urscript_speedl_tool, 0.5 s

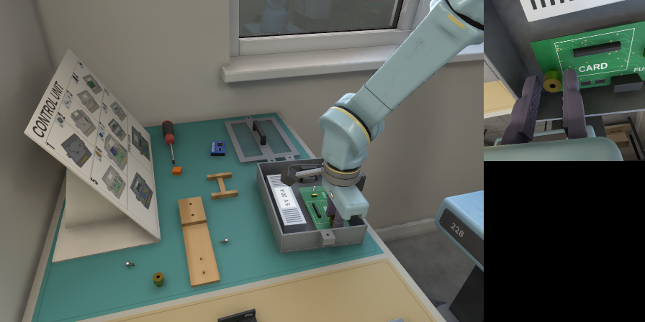R 179 450 480, 1 100 0, -17 0 99, 24. Base. Camera 495, 0 57 82, 100 -1 0

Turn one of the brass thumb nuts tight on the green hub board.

speedl(in_tool([0.019, -0.012, 0.000, 0.00, 0.00, -2.04]), a=5)
rq_move(169)
set_base([0.000, 0.000, 0.000])
